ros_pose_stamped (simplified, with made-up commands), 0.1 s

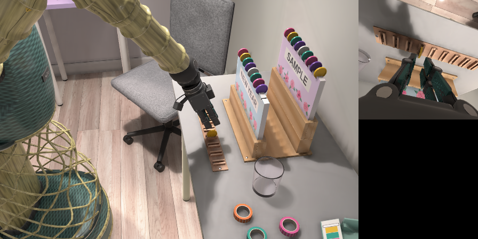R 761 -91 95, 39 7 -92, -17 99 0, 21. Camera 702 -959 874, -4 74 -67, 100 4 -2
pose: {position: {x: 0.7605, y: -0.0908, z: 0.0953}, orientation: {x: -0.083, y: 0.976, z: 0.017, w: 0.199}}
gripper: {position: 0.0210}

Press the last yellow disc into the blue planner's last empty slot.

pose: {position: {x: 0.7600, y: -0.0905, z: 0.0740}, orientation: {x: -0.083, y: 0.976, z: 0.017, w: 0.199}}
